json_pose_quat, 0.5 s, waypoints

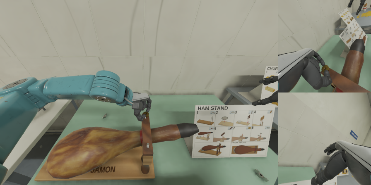R 566 -379 385, 63 11 -77, 74 -37 56, 90, tips 15 -6 124, 21 99 125, 4 99 125. L 416 56 293, -8 -30 -95, -96 26 0, 10, tips 17 -29 107, 18 -64 108, 6 -44 65. Base. Head 14 37. Camera 153 21 614, 77 19 -60, 24 -97 0
{"right": {"position": [0.566, -0.379, 0.385], "rotation": [0.144, 0.769, 0.542, 0.308], "gripper": 0.090, "thumb": [0.015, -0.006, 0.124], "index": [0.021, 0.099, 0.125], "middle": [0.004, 0.099, 0.125]}, "left": {"position": [0.416, 0.056, 0.293], "rotation": [0.126, 0.599, -0.785, 0.097], "gripper": 0.010, "thumb": [0.017, -0.029, 0.107], "index": [0.018, -0.064, 0.108], "middle": [0.006, -0.044, 0.065]}, "base": [0.000, 0.000, 0.000], "head": [0.244, 0.650]}

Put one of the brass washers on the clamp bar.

{"right": {"index": [0.022, 0.099, 0.125]}, "left": {"position": [0.416, 0.056, 0.281], "rotation": [0.129, 0.599, -0.785, 0.096], "gripper": 0.000, "thumb": [0.018, -0.031, 0.106], "index": [0.018, -0.059, 0.107], "middle": [0.006, -0.044, 0.064]}, "head": [0.241, 0.650]}
